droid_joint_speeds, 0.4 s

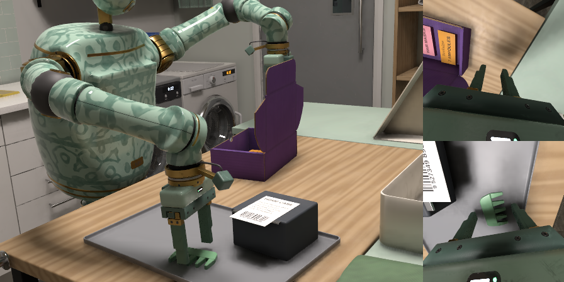R joints 106 46 -112 52 -102 88 -23, 621 -460 31, 7 -1 -100, 2 -100 1, 76. L joints 141 50 -128 104 -96 95 -165, 491 290 160, 0 0 -100, -1 100 -1, 34. Torso joints 265. Base. Camera 1077 -1191 459, -47 84 -26, 88 47 -6

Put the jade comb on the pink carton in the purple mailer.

[-0.05, -0.01, 0.01, -0.01, 0.01, -0.05, 0.02, 0.31, 0.00, 0.00, 0.00, 0.00, 0.00, 0.00, 0.00, 0.69, 0.000, 0.000, 0.000, 0.000]
